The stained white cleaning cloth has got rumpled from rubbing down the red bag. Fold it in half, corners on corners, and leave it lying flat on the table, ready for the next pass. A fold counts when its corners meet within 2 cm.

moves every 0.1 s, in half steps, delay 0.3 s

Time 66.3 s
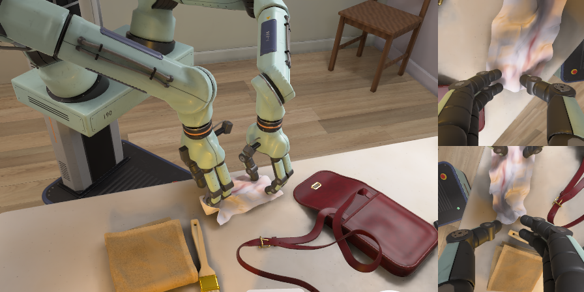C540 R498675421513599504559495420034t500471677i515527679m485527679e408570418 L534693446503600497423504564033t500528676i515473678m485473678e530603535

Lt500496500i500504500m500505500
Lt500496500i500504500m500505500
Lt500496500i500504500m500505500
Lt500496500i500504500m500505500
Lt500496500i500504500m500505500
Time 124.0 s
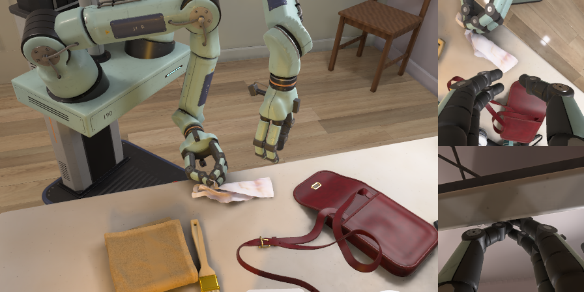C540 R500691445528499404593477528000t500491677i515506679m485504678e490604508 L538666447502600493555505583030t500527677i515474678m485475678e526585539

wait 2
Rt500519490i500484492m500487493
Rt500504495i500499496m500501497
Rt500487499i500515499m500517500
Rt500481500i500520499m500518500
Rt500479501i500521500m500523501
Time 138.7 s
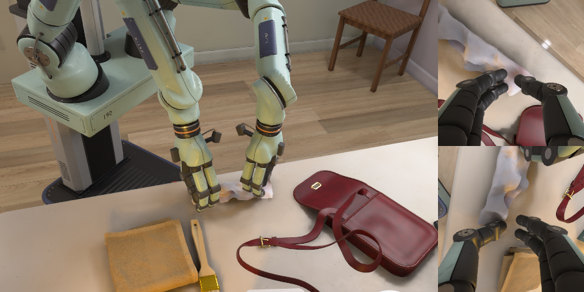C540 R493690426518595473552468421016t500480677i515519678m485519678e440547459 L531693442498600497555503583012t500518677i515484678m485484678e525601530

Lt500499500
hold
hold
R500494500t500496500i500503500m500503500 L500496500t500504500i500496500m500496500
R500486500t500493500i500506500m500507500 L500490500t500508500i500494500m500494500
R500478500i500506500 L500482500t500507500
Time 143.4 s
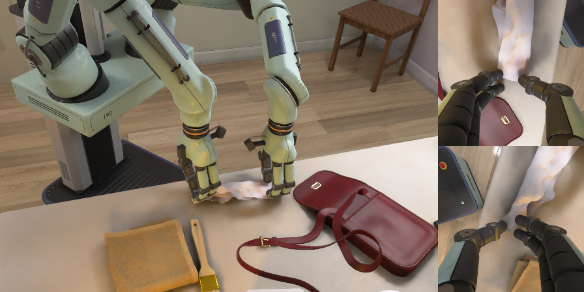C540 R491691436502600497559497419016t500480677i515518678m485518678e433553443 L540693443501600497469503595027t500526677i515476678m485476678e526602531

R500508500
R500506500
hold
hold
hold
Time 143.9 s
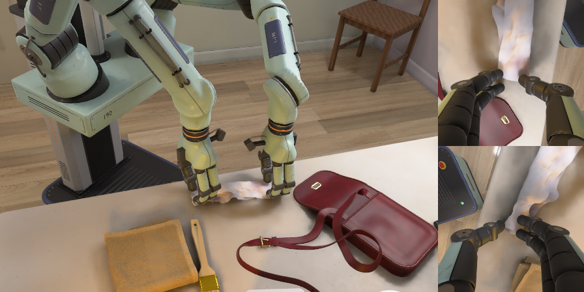C540 R491693436502600497559497419022t500477677i515521678m485521678e434554443 L540693443501600497469503595028t500526676i515476678m485476678e526602531

Lt500497500i500504500m500503500
Lt500493500i500508500m500507500
Lt500490500i500511500m500510500
Lt500495500i500506500m500505500
Lt500495500i500505500m500505500
Lt500497499i500503499m500503499
Lt500490496i500509497m500508497
Lt500484493i500513494m500513495
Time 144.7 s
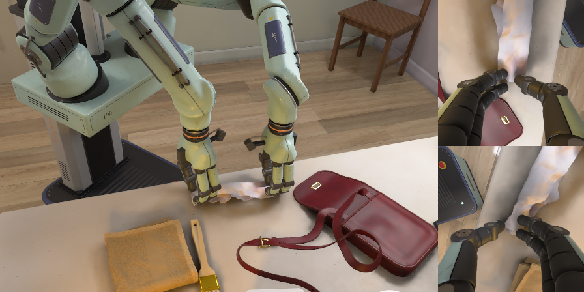C540 R491693436502600497559497419022t500477677i515521678m485521678e434554443 L540693443501600497469503595011t500518676i515485678m485484678e526602531

Lt500489495i500510496m500509496
Lt500495499i500504499m500504499
Lt500499500i500503500m500500501
Lt500500501i500502500m500498502
Lt500501501i500501500
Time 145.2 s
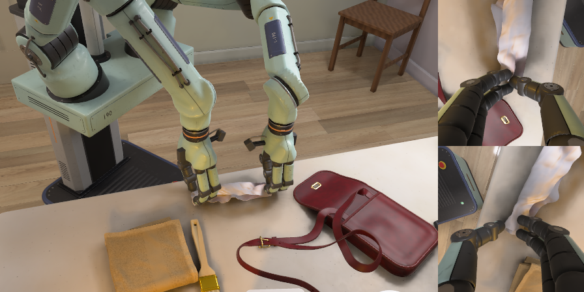C540 R491693436502600497559497419022t500477677i515521678m485521678e434554443 L540693443501600497469503595000t500508673i515492676m485493675e526602531

Lt500501501m500498501
Lt500503501i500498500m500497501
Lt500507502i500494501m500493501
Lt500509502i500491501m500492501
Lm500493501
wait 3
R500496500 L500494500
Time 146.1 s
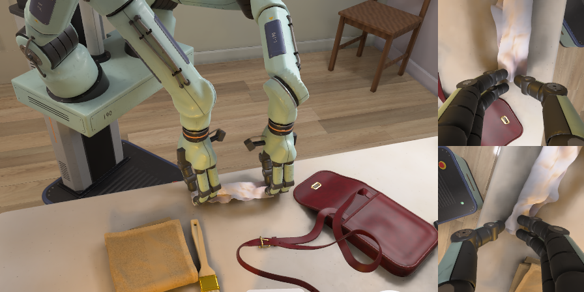C540 R491693436502600497559497419022t500477677i515521678m485521678e434554443 L540693443501600497469503595011t500518676i515484678m485484678e526602531

R500488500 L500488500
R498478500 L500478500
R498472500 L500472500
R498468498500498500500 L502468502500502500500
R496466496 L502468502500506500500
R491460491502496502500 L504466504502512500500
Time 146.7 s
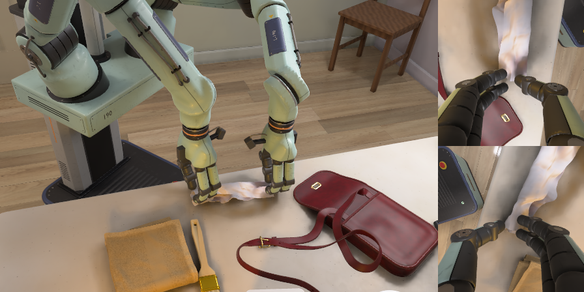C540 R491691436502600497559497420022t500477677i515521678m485521678e433553443 L540691443501600497469503595013t500518676i515483678m485483678e526601531

R485458490502492502500 L507462505502516500500
R483460488502492502500 L509462505504518500500
R483462488502492504500 L509464505504520502500
R487468489502494502500 L508472503502518502500
R491476491502494502500 L509480505502512500500
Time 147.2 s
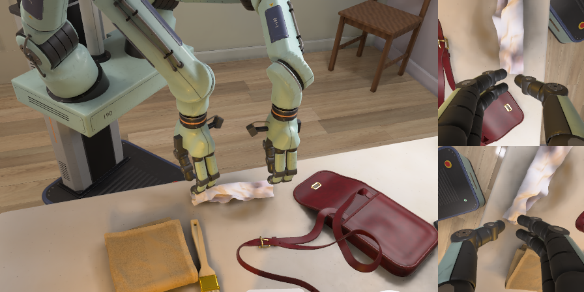C540 R489682434502600498561497421022t500477677i515521678m485521678e426549445 L540683444501600497474503597013t500518676i515483678m485483678e525596532

R496488496 L502488504502506500500
hold
R500500500
hold
hold
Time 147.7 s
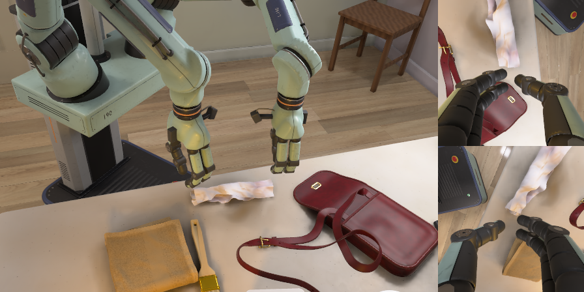C540 R486674432500600500566500425022t500477677i515521678m485521678e420546445 L542675445500600500489500599013t500518676i515483678m485483678e523593531

R510504501t500504500i500497500m500497500 L505496506
R523508503t500505500i500496500m500496500 L510490513498502500500
R537514508498500498500t500505500i500496500 L514482520496504498500
R545516509t500501500i500499500m500499500 L517476526496504498500e522482536
R551518508t500504498i500497499m500498499 L519472528496506498500
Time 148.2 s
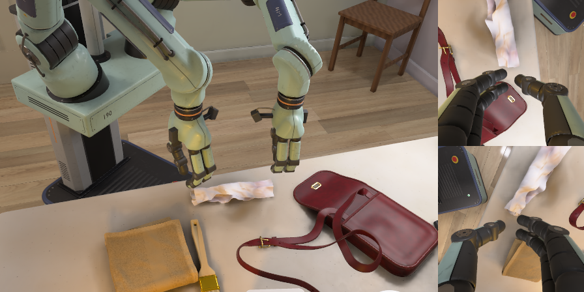C540 R487675432500600500566500425019t500479677i515520678m485520678e420546445 L543675446500600500489500599013t500518676i515483678m485483678e523593531

R555518508498500498500t500501500i500499500m500500501 L522474530
R555520510t500501500m500500501 L520472532496506498500
R553520510t500504499i500498499m500498499 L520472532496506498500
R551520508498500498500t500508497i500494498m500493498 L520474530496506498500
R545520507t500499500i500501500m500499500e534524496 L517478526498506500500
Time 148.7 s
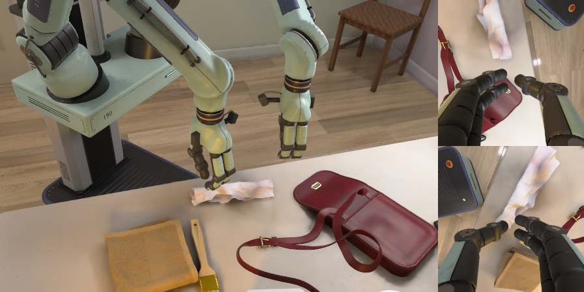C540 R500679434501600498566498425011t500483676i515516677m485518678e431551445 L548669452501600496493504600013t500518676i515483678m485483678e528588540

R533520506t500500501i500499500m500499500 L515480524498506500500
R519522504500500498500t500495502i500502501m500502501 L510484521498506500500
R510522501i500501501 L508486519498504498500
R506520499 L508488517498504498500
R504520500 L506488517498506498500
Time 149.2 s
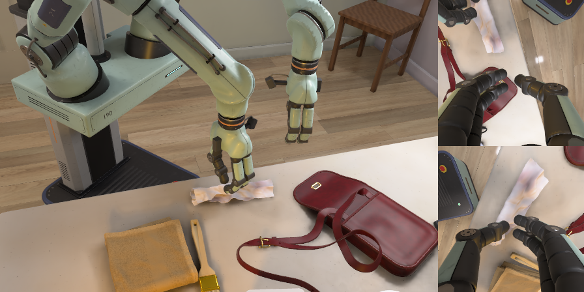C540 R511685436502600497566497425007t500485676i515515677m485515677e441558444 L552663460502600493499507600013t500518676i515483678m485483678e531582550

R502520502 L506488517498506500500
R502520502 L506490515500506500500
R504518500 L506490513500504500500
R502516500 L505492511498504498500
R502510500 L505494509
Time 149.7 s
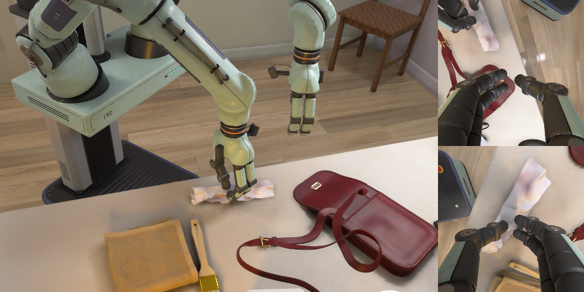C540 R512690436502600497566497425010t500483676i515516678m485515678e444561443 L554659464503600491504509600013t500518676i515483678m485483678e533578556

R500504502
hold
R500500500
hold
hold
R500494500t500495500i500504500m500504500
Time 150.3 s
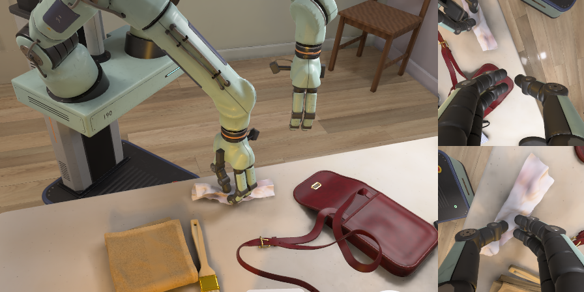C540 R513693436502600497566497425010t500483676i515516678m485515678e446563443 L555658466503599490506510599013t500518676i515483678m485483678e533577559

R500488500t500490500i500507500m500508500
R500480500t500488500i500510500m500511500
R498474500t500489500i500512500m500512500
R498466500500496500500t500493500
R494460499500492500500
R488450497500484502500
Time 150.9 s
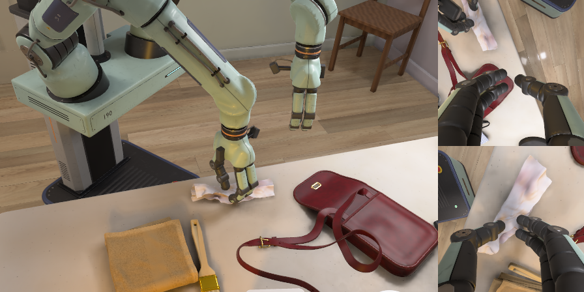C540 R513691436502600497566496425024t500475676i515522678m485522678e445562444 L555658466503599490506510599013t500518676i515483678m485483678e533577559

R481444496502476502500
R479436496502470502500
R477432497502468502500
R477432497500468504500
R477438495500468504500
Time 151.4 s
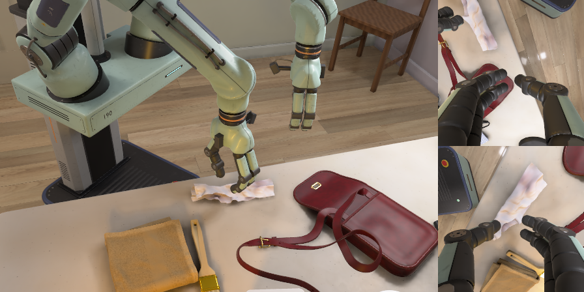C540 R511679436502600498574497433040t500468676i515530678m485530678e438556444 L555658466503599490506510599013t500518676i515483678m485483678e533577559

R481448496502474504500
R486462498502482502500
R494480499500490502500
R498494500
hold
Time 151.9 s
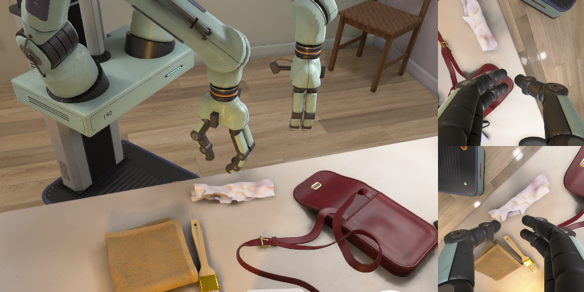C540 R505663435501600500590499456040t500468676i515530678m485530678e428549445 L555658466503599490506510599013t500518676i515483678m485483678e533577559

hold
hold
R494512503500510498500t500503500i500497500m500497500
R488524503500522498500t500506500i500493500m500494500
R480538504500534498500t500510500i500490500m500490500
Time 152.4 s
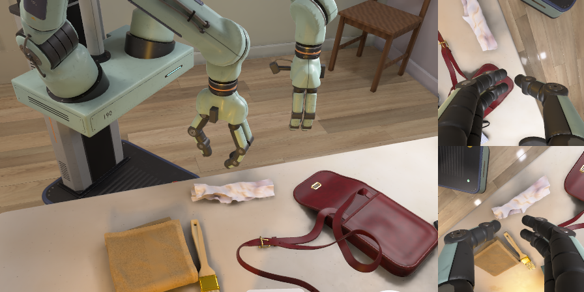C540 R504660435500600500592500460040t500468676i515530678m485530678e427548446 L555658466503599490506510599013t500518676i515483678m485483678e533577559

R476546505500542498500t500511500i500489500m500489500
R475554507498548498500t500501500i500499500m500499500
R473556507498550498500t500508497i500494498m500494498e508506497
R473556509498550498500t500502500i500498500m500499500
R475554507500548498500t500503501i500496501m500496501
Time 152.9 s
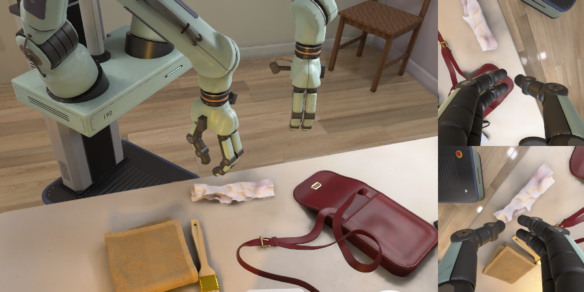C540 R500669435501600499578498437019t500479676i515520678m485520678e427548446 L555658466503599490506510599013t500518676i515483678m485483678e533577559

R481548506500540498500t500501502i500497501
R484542504498530498500t500501500i500499500m500499500
R488534501498518500500t500510496i500492497m500492497
R494528501500508500500t500501500i500499500m500498500
R498524500
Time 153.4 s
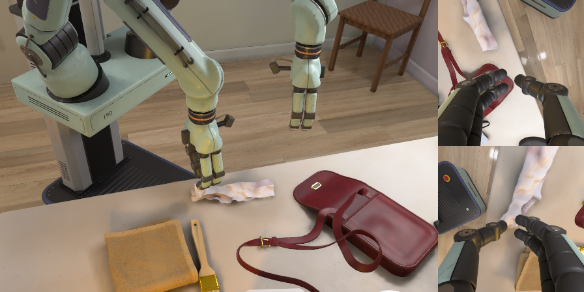C540 R494683437502600497546497411013t500482677i515517678m485518678e430550446 L555658466503599490506510599013t500518676i515483678m485483678e533577559

R498522500
R498520500
R500520498
R500516498
R500512500
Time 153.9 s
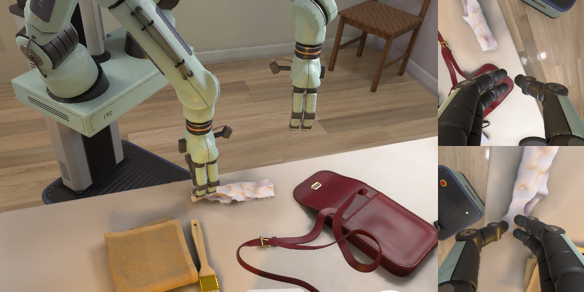C540 R492690437502600497541497409009t500484676i515515678m485515678e434552445 L555658466503599490506510599013t500518676i515483678m485483678e533577559

hold
hold
hold
R498496500t500498500i500502500m500502500
R498488500t500493500i500505500m500506500
R500480500t500490500i500508500m500509500
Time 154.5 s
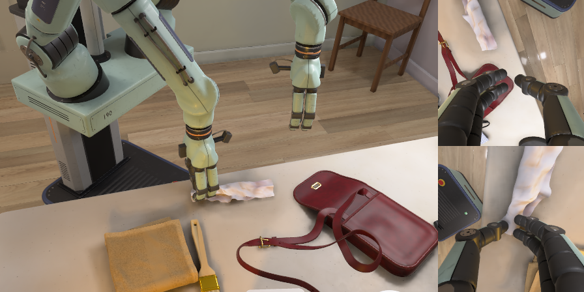C540 R492693437502600497541496409009t500484676i515515678m485515678e436554445 L555658466503599490506510599013t500518676i515483678m485483678e533577559

R500474500t500489500i500511500m500511500
R502468500500496500500t500489500i500512500m500511500
R502462498500490500500t500491500i500511500m500510500
R502452496500480502500
R503442494502470502500
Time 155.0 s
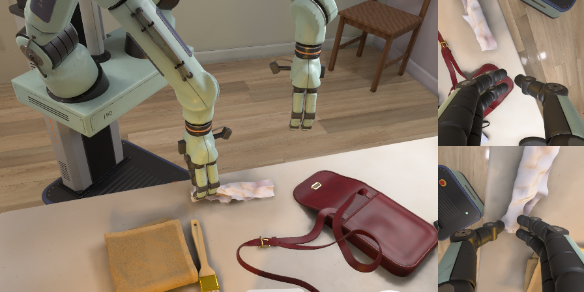C540 R492690437502600497541496409023t500476677i515521678m485521678e434552445 L555658466503599490506510599013t500518676i515483678m485483678e533577559

R505434491502462502500
R507430489502458502500
R505432491502456502500
R505436491502458502500
R503448492502466502500
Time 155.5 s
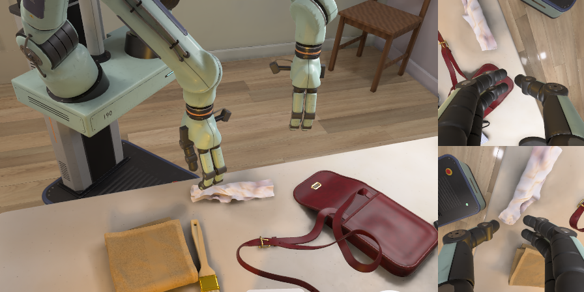C540 R493676436502600498559497420045t500466677i515533678m485533678e426548446 L555658466503599490506510599013t500518676i515483678m485483678e533577559

R504462496500476502500
R502480498500488502500
hold
hold
hold
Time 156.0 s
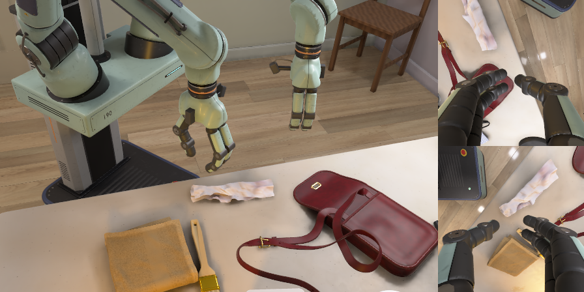C540 R494661434501600500582499443045t500466677i515533678m485533678e419544447 L555658466503599490506510599013t500518676i515483678m485483678e533577559

hold
Lt500504500i500496500m500496500
Lt500508500i500492500m500492500
Lt500510500i500489500m500489500
Lt500511500i500488500m500488500
Lt500509500i500490500m500490500
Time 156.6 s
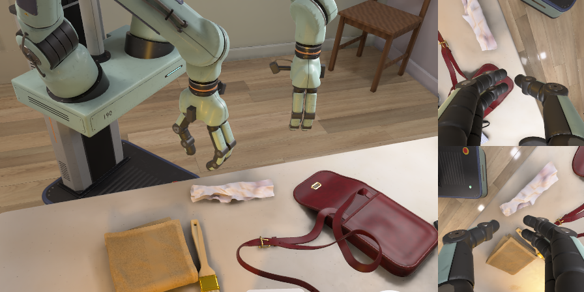C540 R494660434500600500583500444045t500466677i515533678m485533678e419544447 L555658466503599490506510599014t500519676i515483678m485483678e533577559

hold
Lt500503500
hold
Lt500501500
hold
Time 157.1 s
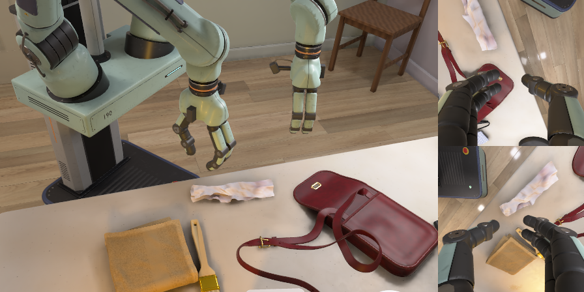C540 R494660434500600500583500444045t500466677i515533678m485533678e419544447 L555658466503599490506510599042t500533677i515468678m485468678e533577559

hold
hold
hold
hold
hold
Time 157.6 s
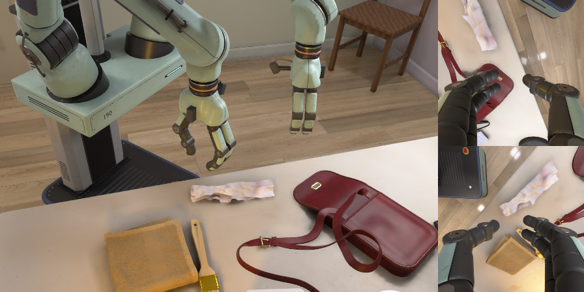C540 R494660434500600500583500444045t500466677i515533678m485533678e419544447 L555658466503599490506510599045t500534677i515467678m485467678e533577559

hold
hold
hold
hold
hold
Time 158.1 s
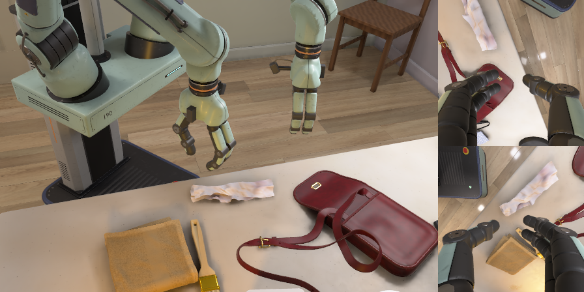C540 R494660434500600500583500444045t500466677i515533678m485533678e419544447 L555658466503599490506510599045t500535677i515467678m485467678e533577559

done
